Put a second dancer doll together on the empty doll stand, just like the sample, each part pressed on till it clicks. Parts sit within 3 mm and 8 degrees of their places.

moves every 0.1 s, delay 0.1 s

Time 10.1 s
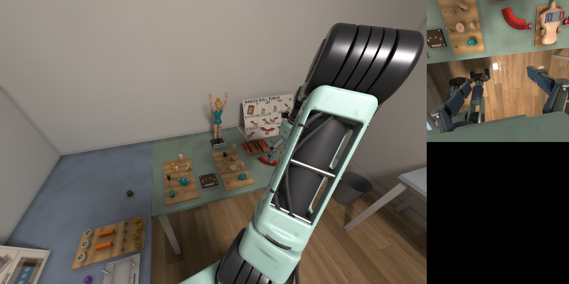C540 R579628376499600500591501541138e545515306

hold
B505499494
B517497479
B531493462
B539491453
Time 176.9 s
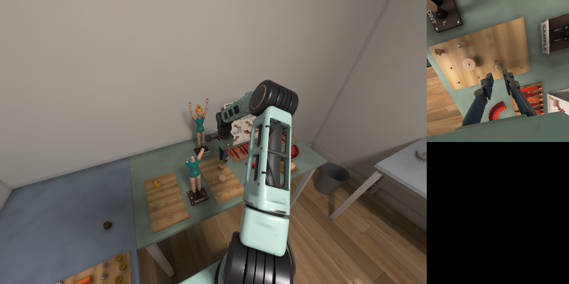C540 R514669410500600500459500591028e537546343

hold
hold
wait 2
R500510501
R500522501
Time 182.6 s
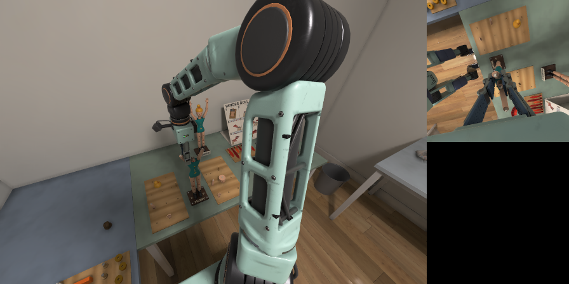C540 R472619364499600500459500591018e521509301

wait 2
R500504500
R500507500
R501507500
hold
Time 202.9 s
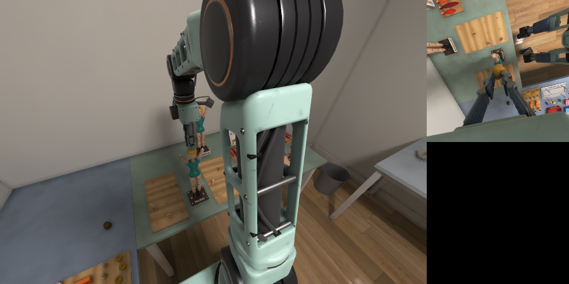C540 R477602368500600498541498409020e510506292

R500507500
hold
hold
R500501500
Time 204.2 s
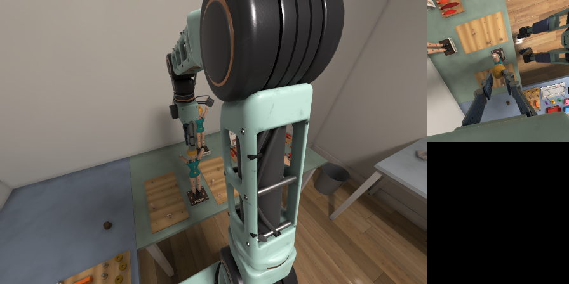C540 R477602368500600498541498409030e510506291

hold
hold
hold
R499494500
R498486499
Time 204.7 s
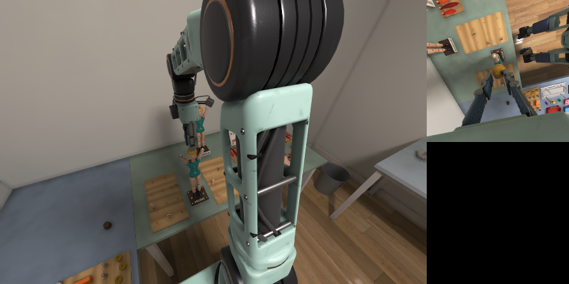C540 R477601368500600497541498409030e510506291

R494478497
R489474496
R483482494
R478496492500500500497
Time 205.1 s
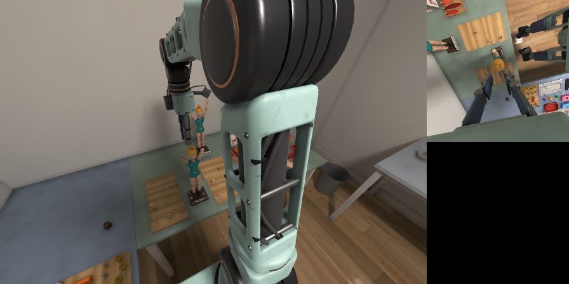C540 R474592367500600498541498409030e510506289

R475514491
R474529490
R472542490
R471549489
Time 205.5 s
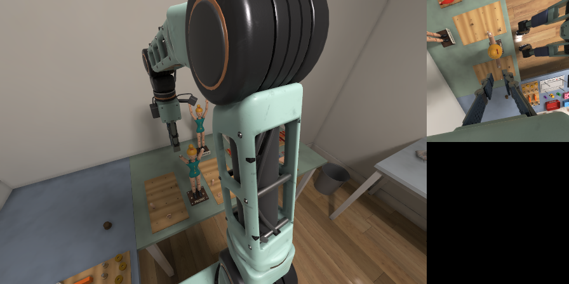C540 R463600363500600497541498409027e508506291

R470554488
R470554489
R471555489501500501500
R471554489e479515521
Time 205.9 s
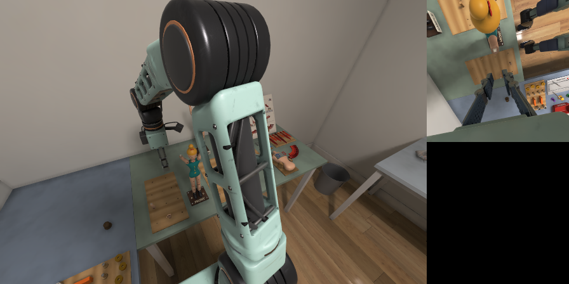C540 R449624358500600497541497409027e500510298

R472554489e477518523
R472556489
R472555490
R473554490501500501500
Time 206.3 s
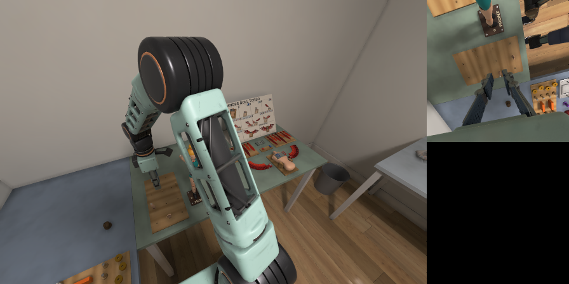C540 R437648352500600498541498409027e489518308

R477547492
R481540493
R487527495
R492516497
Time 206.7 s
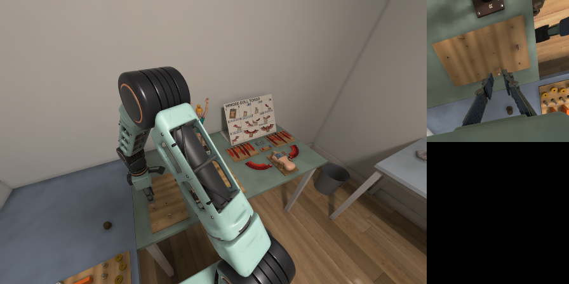C540 R429666349500600498541498409027e475529315

R496506500
R499502500
hold
hold
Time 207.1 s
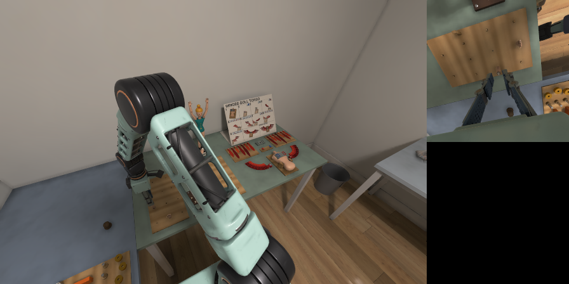C540 R426671348500600498541499409027e472532316

hold
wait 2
R500509500
R500519499
R500527499
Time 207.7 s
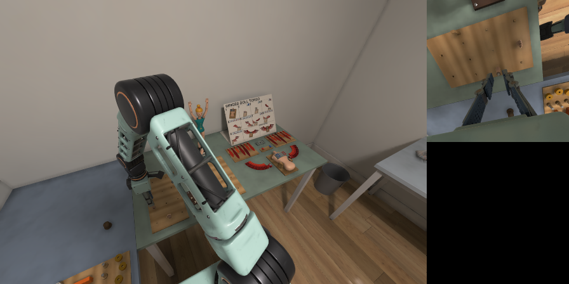C540 R426673348500600499541499409027e472533316

R499528500
R500523500
R500515500
R500507500
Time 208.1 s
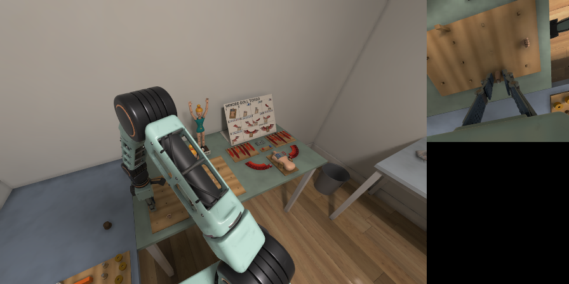C540 R427683348500600498541498409027e467540320

hold
hold
R500500500500500500473
hold
hold
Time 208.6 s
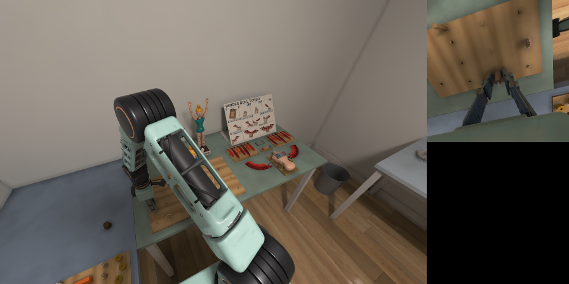C540 R426685348500600499541499409027e466541320

hold
hold
hold
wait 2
R500494500
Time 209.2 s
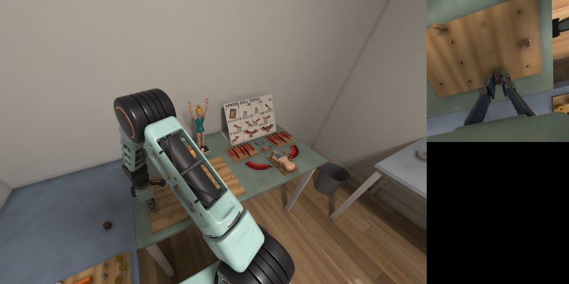C540 R426685348500600498541499409014e466541320

R501487500
R503476501e513484497
R505466502
R511456503
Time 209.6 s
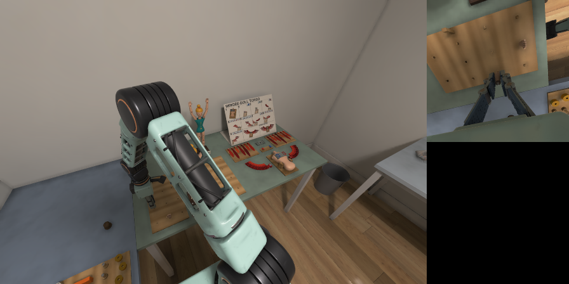C540 R427678348499600499541499409014e469537319

R517449505
R521448507
R523448508
R525448508
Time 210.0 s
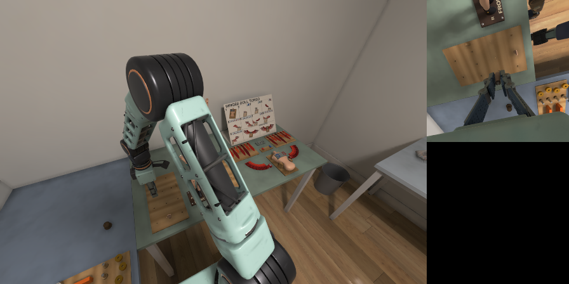C540 R435655351499600499541500409014e481524312

R527448508
R527450509500500499500
R527450509
R528449510
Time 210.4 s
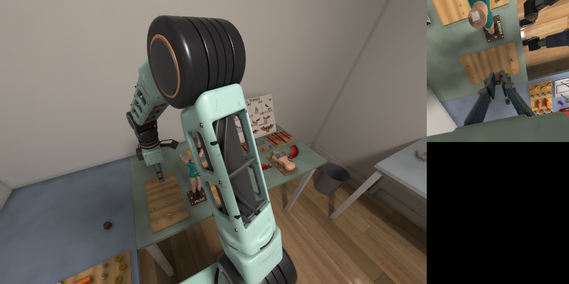C540 R446632355499600500541500409014e495513303

R528450510
R528450510
R527452510
R525458509
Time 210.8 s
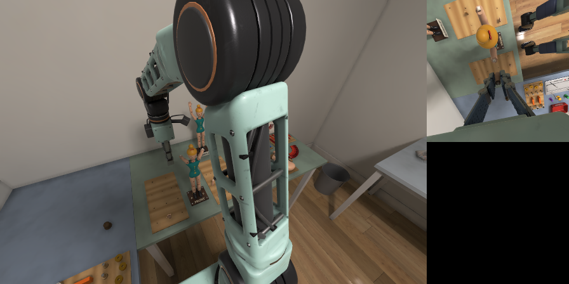C540 R459610359499600500541500409014e505507293

R520468507
R514478505
R509486503
R504494502
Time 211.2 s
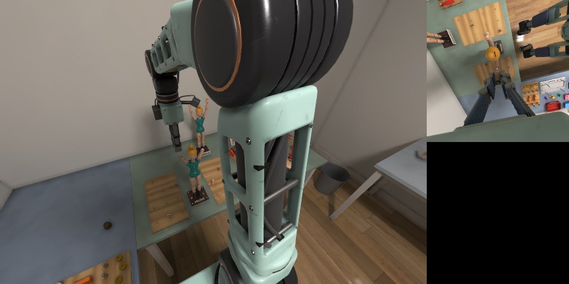C540 R466597362499600499541500409014e509505288

hold
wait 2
R500500500
hold
hold
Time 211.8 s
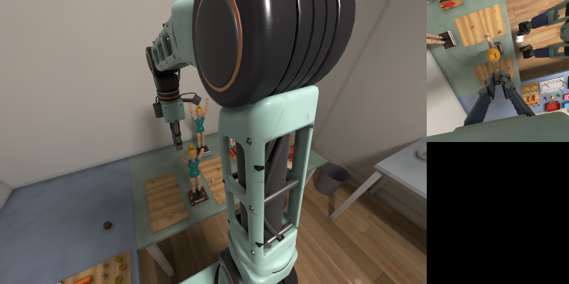C540 R467596362500600499541499409014e509505287

R500510500
R499519500
R499521500
R500517500
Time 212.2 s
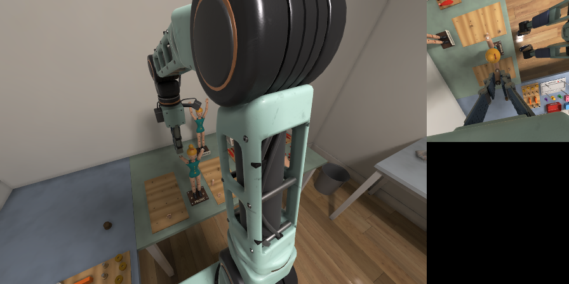C540 R467602362500600499541499409014e509506288

R501514500
R500511500
R500506500
hold
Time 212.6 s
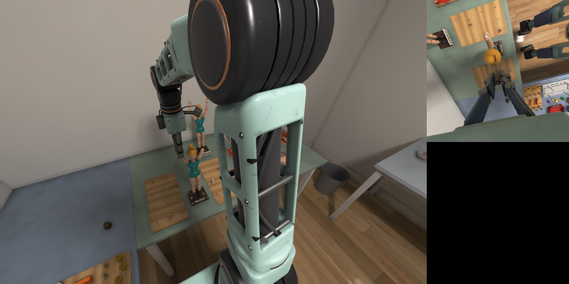C540 R467607362500600499541499409014e508506290

R500500500
hold
R500501500
R500504500
R500506500
R500507500
R501505500
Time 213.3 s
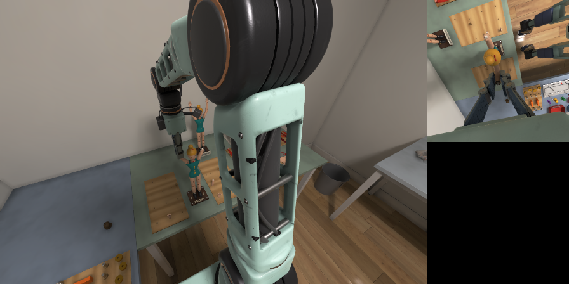C540 R467608362499600499541500409014e508506291

R501501500
R501497501
R501496501
hold
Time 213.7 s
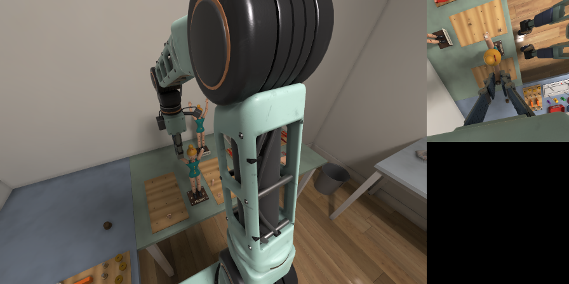C540 R467608362499600499541499409014e508506290

hold
hold
R499497499500500500510
hold
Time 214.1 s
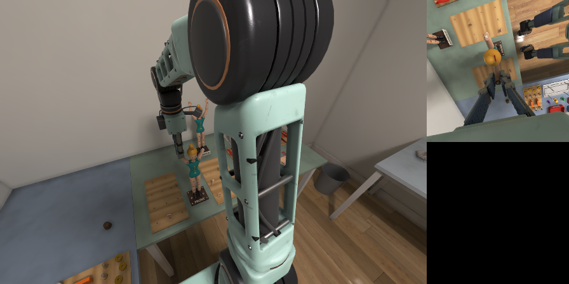C540 R467608362500600499541499409015e508506290

hold
hold
hold
hold
hold
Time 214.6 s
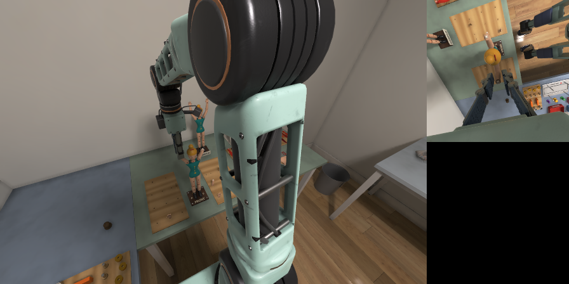C540 R467607362499600499541499409025e508506290

hold
R500500500
R500497500
R500492500
R501484501
R503476502
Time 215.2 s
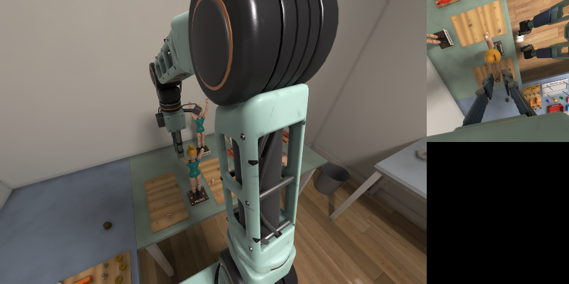C540 R467604362500600499541499409025e508506290

R509474505
R519481510500501500500
R531492516500502501500
R540503522499503502500
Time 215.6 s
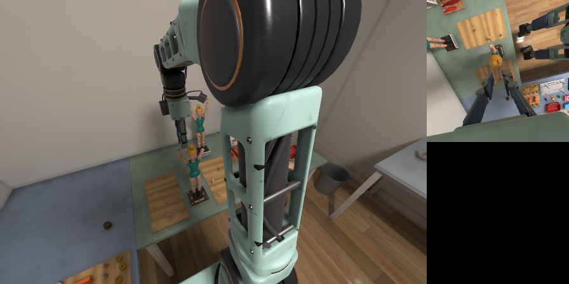C540 R473595365499600499540500408025e510505288

R543512523499503502500
R538517521500503501500
R532523517500503501500
R527529515500504501500
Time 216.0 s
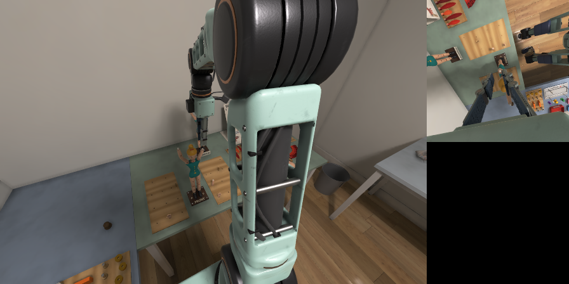C540 R489600374496600498536500407025e512506292

R523538513500504502500e506507520
R518545511500504502500
R514551509500505502500
R508555507500505502500
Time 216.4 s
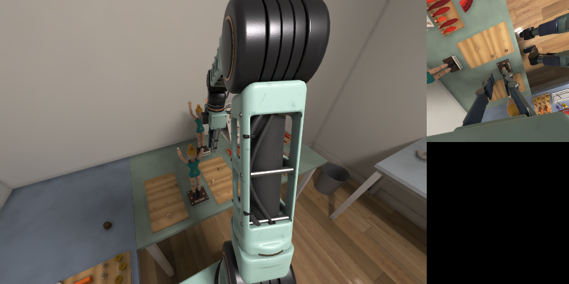C540 R499616379493600498531500405025e514509301

R504559505499506503500
R501558504499505503500
R499558502500505502500
R497558501500505502500
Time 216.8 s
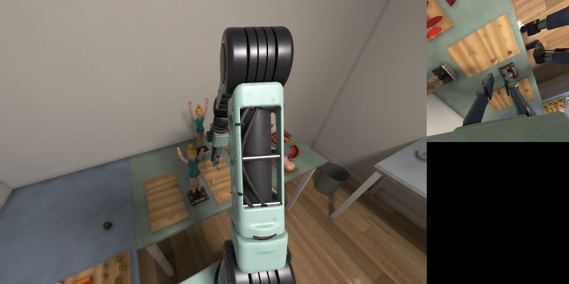C540 R502644382489599496522499402025e514516315

R495552500500504502500
R495545500500503502500
R496533500
R498521500
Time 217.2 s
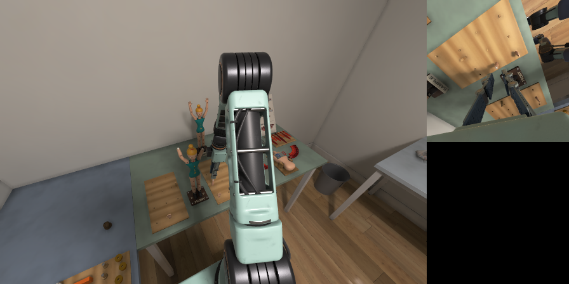C540 R500664382486599496517498401025e514526329

R498512500
hold
hold
hold
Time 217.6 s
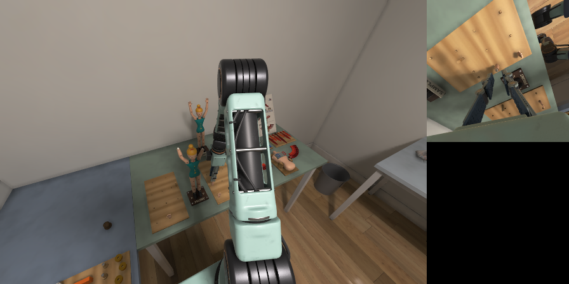C540 R499671382486599496516499401025e514530332

hold
hold
R500500500500501500500
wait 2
R500509500
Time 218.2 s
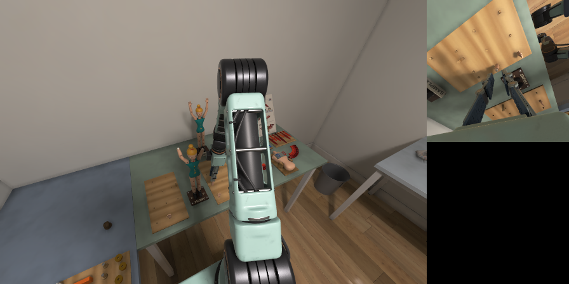C540 R499671382486599496516499401025e514530332

R500519500
R500526500500500501500
R500527500
R500523499
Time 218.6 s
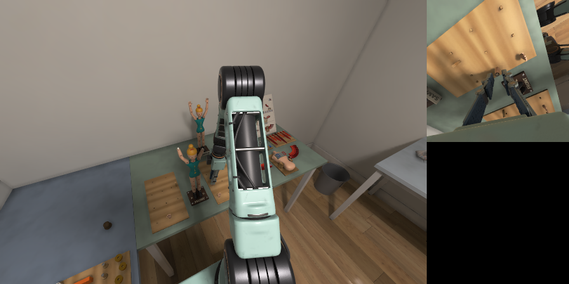C540 R499679382485599496516499401025e514534336

R500516500
R501507500
hold
R500500500
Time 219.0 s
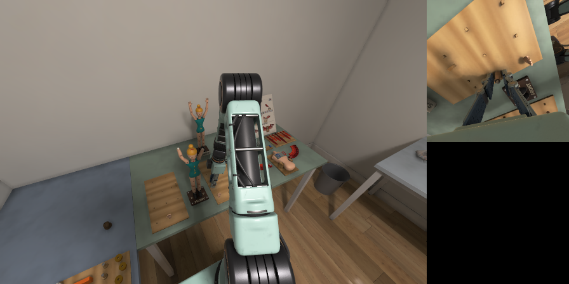C540 R499685382485599496516499401025e515539340

hold
R500500500500500500475
hold
hold
hold
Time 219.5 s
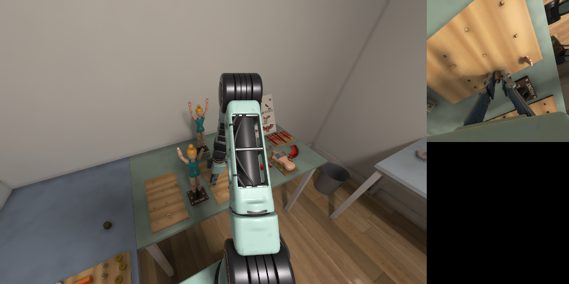C540 R499685382485599497515499401017e515539340

hold
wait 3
R500494500
R500486500
R500474500e501483486
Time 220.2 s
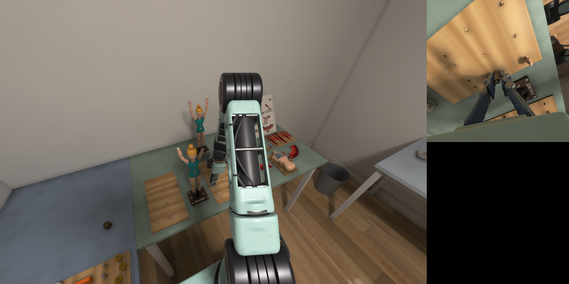C540 R500684382485599497515499401015e515538339

R500462500e501476479
R500450500e499471472
R499442499e498469467
R500439499e499471466
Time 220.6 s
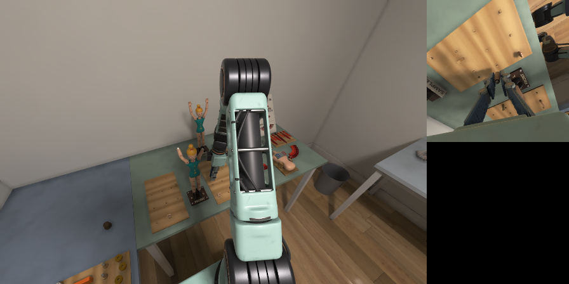C540 R499667382485599497515500401015e515528330

R500438500e500474465
R499440500e500479468
R499438500e501481469
R498437499e501483470
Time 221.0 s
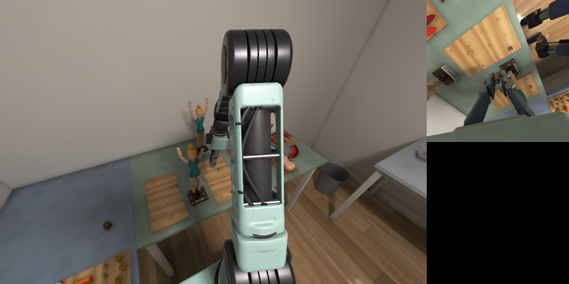C540 R499644382485599497515500401015e515516315

R496438497e501486471
R491440492e501488471
R486444486
R482454483
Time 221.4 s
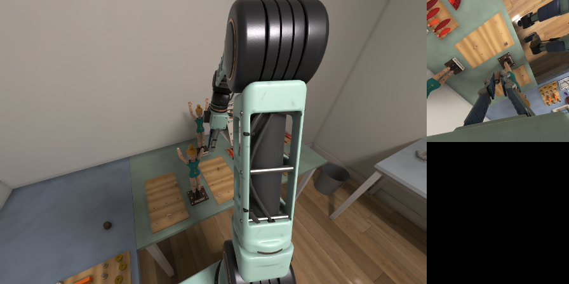C540 R497613380485599497515500401015e515509301

R482464482
R486478486
R491488491
R495495496
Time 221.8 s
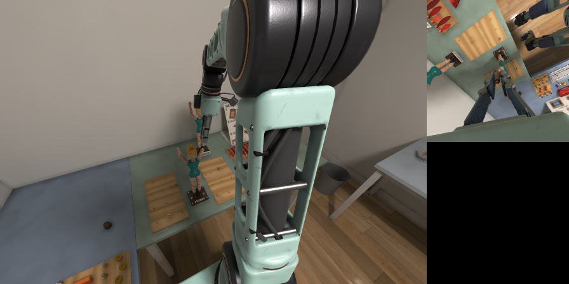C540 R491598374485599497515500401015e515506291

hold
hold
hold
hold
hold
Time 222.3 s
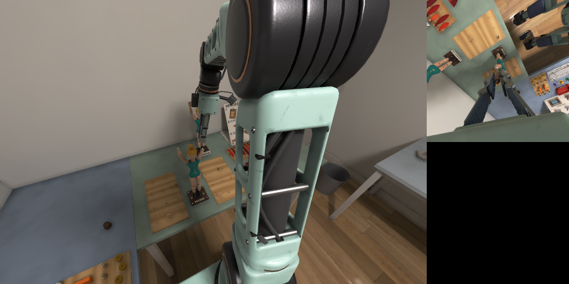C540 R489596372485599497516499401015e515505290

hold
R500509501
R500518501
R500520501
R500517500
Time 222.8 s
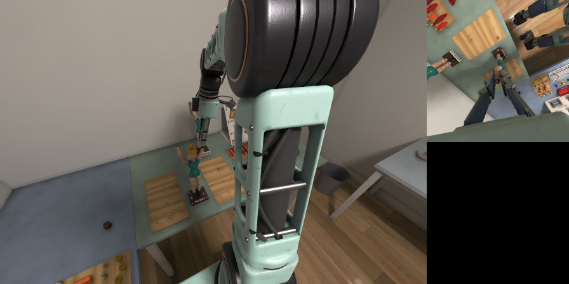C540 R489601372485599496516499401015e515506291

R500514499
R500512500
R500506500
hold
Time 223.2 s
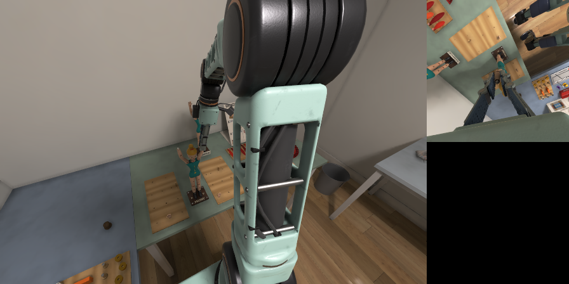C540 R489607372485599496516499401015e515506293

hold
hold
R500504500
R500507500
hold
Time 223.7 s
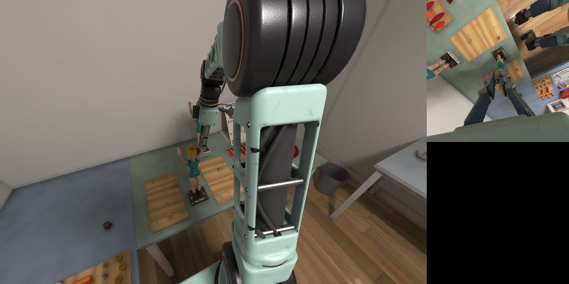C540 R489607373485599497516499401015e514506293

hold
R499501500
R500497499
R500496500
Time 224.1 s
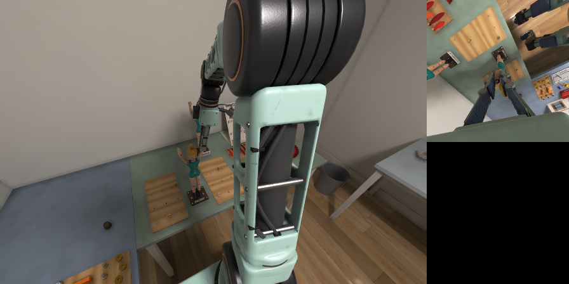C540 R489607372485599497516499401015e515506293

hold
hold
hold
R500497500500500500510
hold
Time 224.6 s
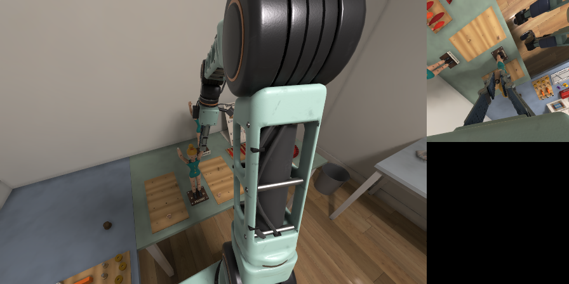C540 R489607372485599496516499401015e515506293

hold
hold
hold
hold
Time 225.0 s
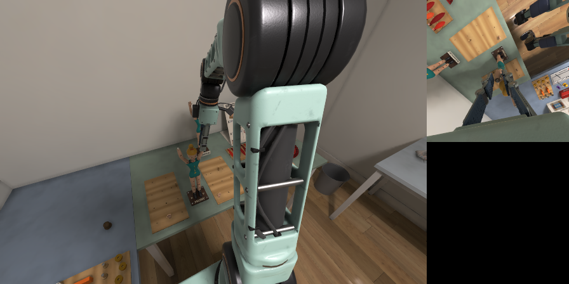C540 R489606372485599496516499401025e515506293

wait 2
R500494500
R500487500
R500477500
R502470499
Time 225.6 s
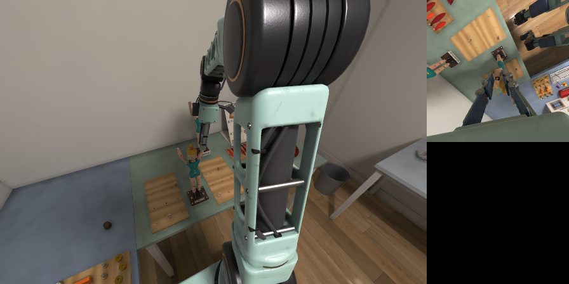C540 R489603372485599496516499401025e515506292

R508470497
R515477494
R527488490500499500500
R538499486499498501500
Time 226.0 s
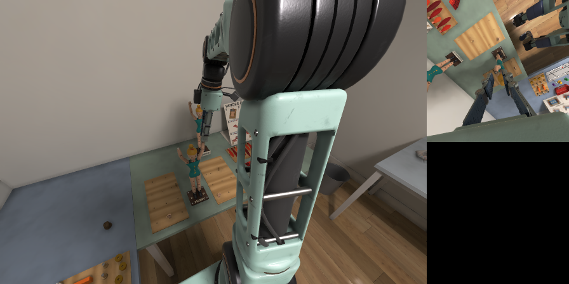C540 R493591371485599497516499401025e516505287

R543508484499497502500
R542515484499497501500
R536522486499497501500
R528528489499496501500
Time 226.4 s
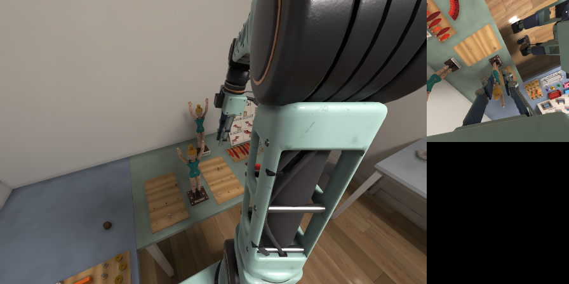C540 R510594364483598496519499402025e519504281

R520535492499496501500
R514541494499496501500
R508548497499496501500
R502553500500496501500
